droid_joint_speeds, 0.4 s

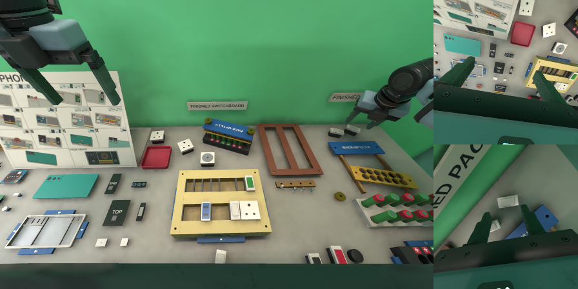R joints 109 60 -76 74 70 -80 47, 624 -517 72, 28 -18 -94, -53 -85 0, 55. L joints 154 50 -101 102 115 -101 52, 474 267 271, 0 0 -100, 0 -100 0, 110. Torso joints 371. Base. Head 0 50. Camera 204 0 448, 64 0 -77, 0 -100 0

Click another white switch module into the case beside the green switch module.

[-0.02, 0.00, 0.01, -0.08, -0.04, 0.04, 0.03, 0.50, 0.00, 0.00, 0.00, 0.00, 0.00, 0.00, 0.00, 0.00, 0.000, 0.000, 0.000, 0.000, 0.00, 0.00]
